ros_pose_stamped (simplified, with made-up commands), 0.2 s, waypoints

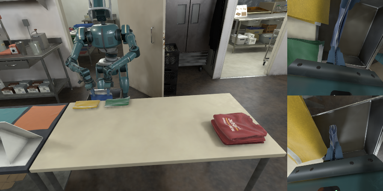R 532 -70 819, 1 14 -99, -100 -1 -1, 4. L 535 52 821, -1 -14 -99, -100 1 0, 4. Base. Camera 1708 356 1524, -85 0 -53, 2 100 -5
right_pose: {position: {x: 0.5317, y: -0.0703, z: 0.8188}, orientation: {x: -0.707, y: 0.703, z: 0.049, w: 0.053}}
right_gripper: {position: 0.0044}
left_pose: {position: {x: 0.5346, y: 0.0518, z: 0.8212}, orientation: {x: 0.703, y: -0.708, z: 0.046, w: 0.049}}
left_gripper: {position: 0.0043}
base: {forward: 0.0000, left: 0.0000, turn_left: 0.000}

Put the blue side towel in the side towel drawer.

right_pose: {position: {x: 0.5358, y: -0.0708, z: 0.7988}, orientation: {x: -0.707, y: 0.704, z: 0.046, w: 0.056}}
right_gripper: {position: 0.0000}
left_pose: {position: {x: 0.5374, y: 0.0518, z: 0.8015}, orientation: {x: 0.704, y: -0.707, z: 0.047, w: 0.048}}
left_gripper: {position: 0.0000}
